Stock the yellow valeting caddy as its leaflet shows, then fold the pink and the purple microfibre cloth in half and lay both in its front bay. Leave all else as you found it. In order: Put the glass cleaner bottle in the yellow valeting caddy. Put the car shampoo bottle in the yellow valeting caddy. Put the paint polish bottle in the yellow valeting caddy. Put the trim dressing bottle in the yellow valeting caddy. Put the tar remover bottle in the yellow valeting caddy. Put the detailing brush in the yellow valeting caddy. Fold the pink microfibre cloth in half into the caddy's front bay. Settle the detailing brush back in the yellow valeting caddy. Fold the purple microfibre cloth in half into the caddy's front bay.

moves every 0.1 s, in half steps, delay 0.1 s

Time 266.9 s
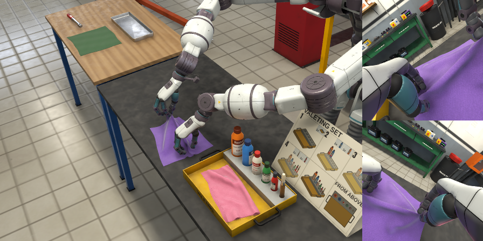C539 R463803636500600500409500459004t517557652i530569655m506594654e533711746 L481819590500600500591500541028t522465653i529417654m506417654e608735558

Lt501491498i500506499m500503499
hold
Lt500495499i500504499m500503500
Lt500499500i500502500
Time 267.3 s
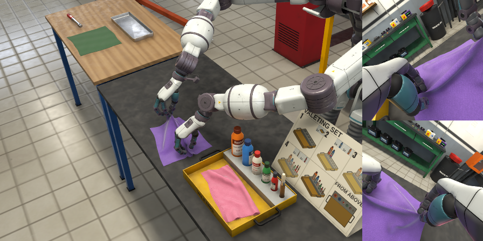C539 R463803636500600500409500459004t517557652i530569655m506594654e533711746 L481820590500600500591500541016t522457651i529422654m506420654e608735558

hold
Lt500497499i500503499m500503499
Lt500494499i500505499m500504499
hold
Lt500496499
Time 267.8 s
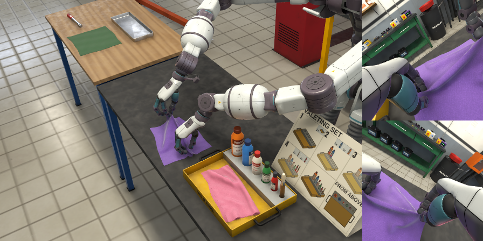C539 R463803636500600500409500459004t517557652i530569655m506594654e533711746 L481820590500600500591500541007t522453651i529427653m506423653e608735558

Lt500497499i500503499m500503499
Lt500497499m500503500
hold
Lt500498500i500502500
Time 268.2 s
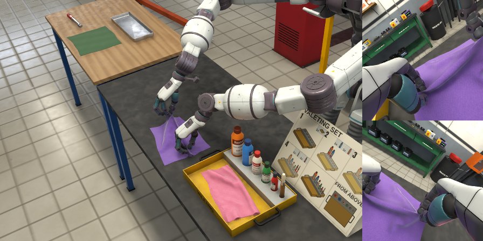C539 R463803636500600500409500459004t517557652i530569655m506594654e533711746 L481820590500600500591500541002t522450650i529429652m506427653e608735558

Lt500498500
Lt500498500i500502500m500501500
Lt500497500i500502500m500502500
Li500503500
L500498500t500496499
Lt500495499i500504499m500502500
L500498500i500504499
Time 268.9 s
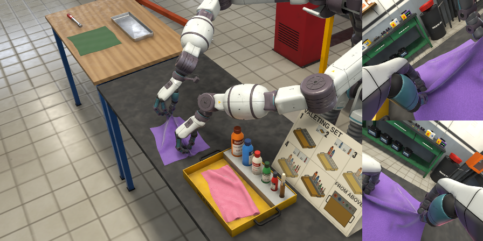C539 R463803636500600500409500459004t517557652i530569655m506594654e533711746 L481819590500600500591500541000t522449651i530430653m506429653e608735558

L500498500i500505499m500502500
L500494500t500494498m500502499
L502486499i500506498
L505470496m500502500e501478485
